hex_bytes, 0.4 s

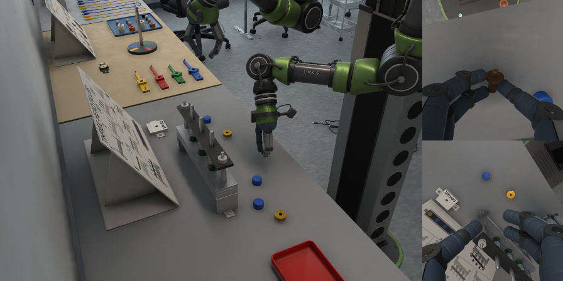R -40 468 1078, 0 100 0, 98 0 -21, 26, tips 0 -22 146, 12 21 147, -12 20 146. L 124 702 901, 0 100 0, 10 0 -100, 10, tips 0 14 145, 12 -16 147, -12 -11 147. Base. Camera 1549, -3 59 80, 100 5 0

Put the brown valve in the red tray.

800800800800800800CB88008008008008008008008008008088FC72780080280FFFF800800800800800800800800800800800800
